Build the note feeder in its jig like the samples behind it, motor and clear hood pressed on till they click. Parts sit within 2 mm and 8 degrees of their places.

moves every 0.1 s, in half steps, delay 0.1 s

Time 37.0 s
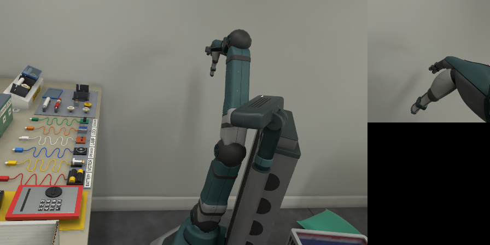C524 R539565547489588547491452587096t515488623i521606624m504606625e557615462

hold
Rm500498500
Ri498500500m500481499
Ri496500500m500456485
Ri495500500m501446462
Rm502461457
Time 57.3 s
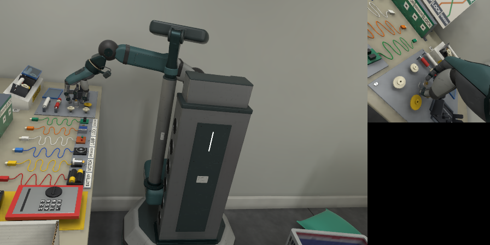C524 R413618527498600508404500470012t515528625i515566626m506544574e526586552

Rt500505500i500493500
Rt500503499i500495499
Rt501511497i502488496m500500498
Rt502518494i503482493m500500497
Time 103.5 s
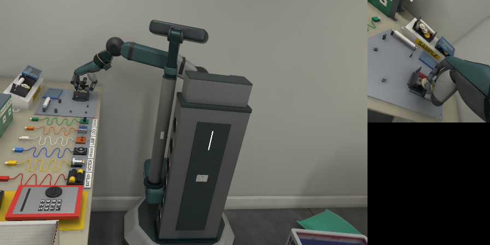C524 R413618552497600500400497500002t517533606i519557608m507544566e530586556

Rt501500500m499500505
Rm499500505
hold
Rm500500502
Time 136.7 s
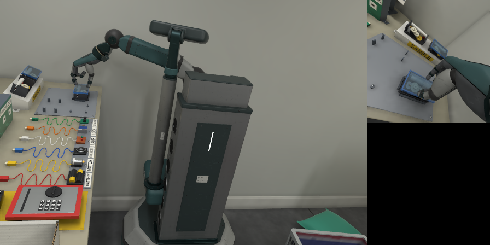C524 R410610555496600500400496504023t516519626i516570625m506544574e526586555

Rt499504499
Rt499503499
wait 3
R500482500t500488500i500512500
R504460500t500476500i500524500
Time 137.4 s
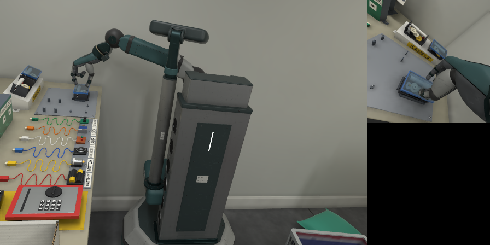C524 R410609555496600500400496504019t515523624i516570625m506544574e526586555

R524442500t500474500i500526500
R546434499
R564434501
R568444501i500502500
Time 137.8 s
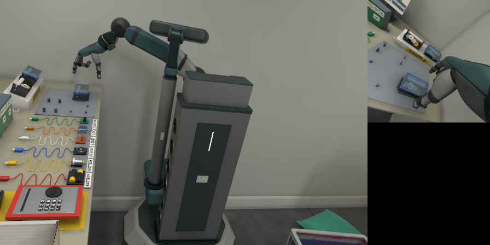C524 R417597555496600500400496504060t515496625i515598626m506544574e527586555

R556460499
R536474499
R518488500
hold
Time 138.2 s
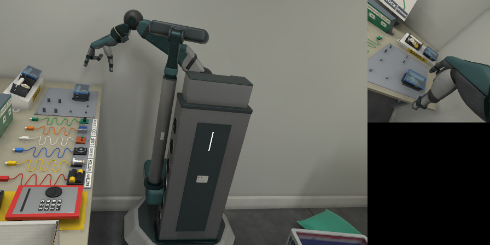C524 R428589555496600500400496504062t515495624i515600626m506544574e534585555

hold
hold
hold
hold
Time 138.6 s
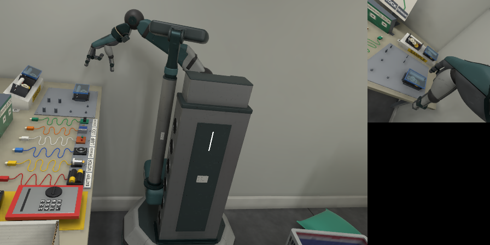C524 R428589555496600500400496504062t515495624i515600626m506544574e534585555

hold
hold
hold
hold
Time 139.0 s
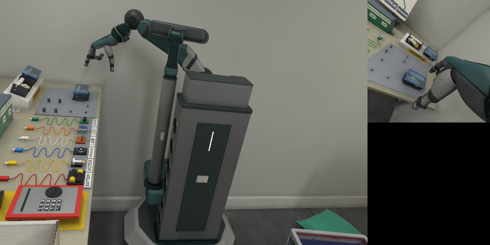C524 R428589555496600500400496504062t515495624i515600626m506544574e534585555

done
